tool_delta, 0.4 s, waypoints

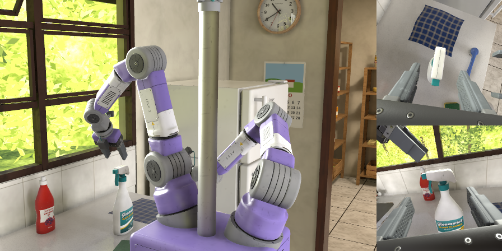R -122 440 1552, -93 6 36, 36 -1 93, 88. L -272 376 1570, 20 81 55, 93 1 -36, 62. Camera 699, 0 17 99, 100 0 0

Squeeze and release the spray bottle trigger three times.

R500500500500500500500 L500500484499500500500
